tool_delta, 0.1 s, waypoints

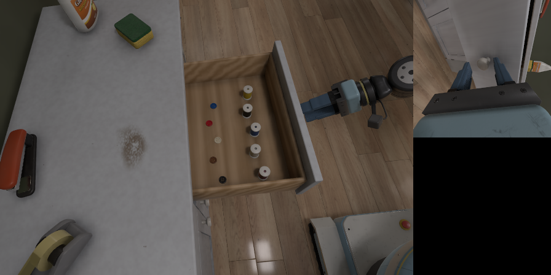R 234 579 327, -86 50 -8, -50 -87 -5, 50. Camera 645, -7 91 41, 100 7 0

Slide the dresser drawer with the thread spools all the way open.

R499500454501500500506
